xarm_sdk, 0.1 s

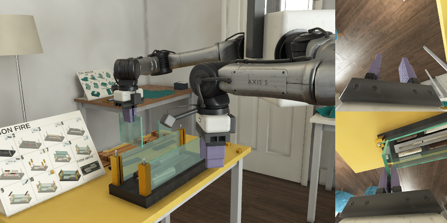R 518 -94 1093, 0 0 -100, -76 -65 0, 5. L 340 361 1109, 0 0 -100, -1 -100 0, 44. Base. Camera 508 998 1369, -11 -97 -23, -99 12 -3
right.set_servo_cartesian([518.1, -94.2, 1092.6, 180.0, -0.2, -49.4])
right.set_gripper_position(43)
left.set_servo_cartesian([340.0, 360.6, 1109.2, 179.9, -0.2, -0.5])
left.set_gripper_position(398)
base.move(0.0, 0.0, 0.0)

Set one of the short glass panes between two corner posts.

right.set_servo_cartesian([524.4, -60.0, 1071.6, 180.0, -0.2, -44.9])
right.set_gripper_position(0)
left.set_servo_cartesian([339.9, 360.5, 1108.9, 179.8, -0.2, -0.5])
base.move(-0.2, 0.0, 0.0)
